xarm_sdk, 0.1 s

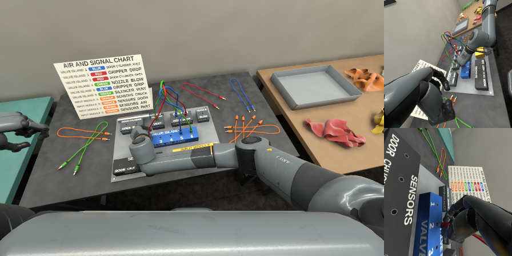R 474 207 89, 50 -28 -82, 55 84 5, 10, tips 17 33 124, 25 60 125, 6 59 125, -13 55 121. L 333 474 308, 0 1 -100, -76 65 1, 10, tips 17 -28 108, 26 -65 110, 6 -44 74, -13 -40 67. Base. Head 0 57. Camera 120 0 715, 54 0 -84, 0 -100 0
right.set_servo_cartesian([474.2, 207.1, 89.4, 176.4, 34.7, 144.8])
right.set_gripper_position(91)
right.move_thumb(16.8, 32.6, 123.9)
right.move_index(24.7, 59.9, 124.5)
right.move_middle(5.6, 58.9, 125.0)
right.move_ring(-13.3, 55.5, 121.3)
left.set_servo_cartesian([332.6, 473.7, 307.8, 179.6, 0.5, -130.5])
left.set_gripper_position(87)
left.move_thumb(17.1, -28.1, 108.0)
left.move_index(25.5, -64.6, 109.5)
left.move_middle(5.6, -44.3, 74.4)
left.move_ring(-13.1, -40.3, 67.1)
base.move(0.0, 0.0, 0.0)
head.move(0.0, 57.3)

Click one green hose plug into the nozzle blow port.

right.set_servo_cartesian([474.3, 207.0, 89.1, 176.5, 34.7, 144.8])
right.set_gripper_position(37)
right.move_thumb(17.8, 40.6, 121.9)
right.move_index(24.7, 56.9, 123.5)
right.move_middle(5.6, 55.9, 124.0)
right.move_ring(-13.3, 53.5, 121.3)
left.set_gripper_position(90)
left.move_thumb(17.2, -28.2, 108.0)
left.move_index(25.5, -64.8, 109.3)
left.move_middle(5.6, -44.4, 74.2)
left.move_ring(-13.3, -40.7, 66.5)
